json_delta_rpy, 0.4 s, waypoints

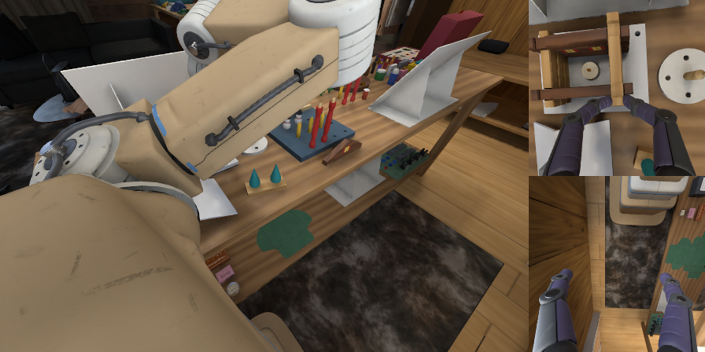R 367 -178 211, 0 0 -100, 0 100 0, 126, tips 0 -74 146, 0 74 147. L 236 553 89, -4 34 -94, 100 -5 -6, 12, tips 0 15 145, 0 -13 144. Base. Head 55 45. Camera 86 67 444, 40 58 -71, 82 -57 0

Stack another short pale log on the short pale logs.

{"right": {"position": {"x": -0.2, "y": 0.5, "z": 0.1}, "index": {"index_x": 0.0, "index_y": -0.1, "index_z": 0.0}}, "left": {"position": {"x": 0.0, "y": -0.8, "z": 0.3}, "rotation": {"roll": -0.4, "pitch": -0.4, "yaw": 0.4}, "grip": 0.17, "thumb": {"thumb_x": 0.0, "thumb_y": 5.8, "thumb_z": -0.2}, "index": {"index_x": 0.0, "index_y": -5.4, "index_z": -0.1}}, "base": {"forward": -0.7, "left": 0.0, "turn_left": 0.0}}
